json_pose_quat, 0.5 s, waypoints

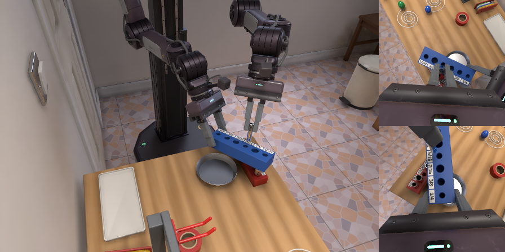R 605 -108 98, 56 14 -82, 47 -86 18, 54. L 667 -50 172, 40 -32 -86, -65 -76 -1, 11. Camera 1097 -407 671, -67 29 -68, 39 92 0
{"right": {"position": [0.605, -0.108, 0.098], "rotation": [0.010, 0.916, 0.261, 0.303], "gripper": 0.054}, "left": {"position": [0.667, -0.050, 0.172], "rotation": [0.086, 0.905, -0.333, 0.250], "gripper": 0.011}}

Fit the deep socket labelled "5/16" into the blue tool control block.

{"right": {"position": [0.606, -0.102, 0.099], "rotation": [0.008, 0.911, 0.275, 0.309], "gripper": 0.044}, "left": {"position": [0.669, -0.052, 0.168], "rotation": [0.092, 0.896, -0.350, 0.256], "gripper": 0.000}}
